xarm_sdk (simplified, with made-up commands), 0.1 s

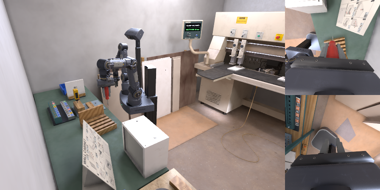R 152 -419 84, 0 0 -100, -70 -71 0, 24. L 352 537 416, 0 0 -100, 99 11 0, 27. Base. Camera 429 1676 946, -26 -86 -43, -96 29 -1
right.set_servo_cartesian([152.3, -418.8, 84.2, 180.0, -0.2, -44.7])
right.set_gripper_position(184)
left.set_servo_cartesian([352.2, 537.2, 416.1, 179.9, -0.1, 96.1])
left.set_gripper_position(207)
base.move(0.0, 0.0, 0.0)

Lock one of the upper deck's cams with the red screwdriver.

right.set_servo_cartesian([153.3, -419.4, 83.6, 180.0, -0.2, -44.7])
left.set_servo_cartesian([353.6, 536.1, 416.0, 179.8, 0.0, 96.1])
left.set_gripper_position(0)
base.move(-1.3, 17.5, 1.1)
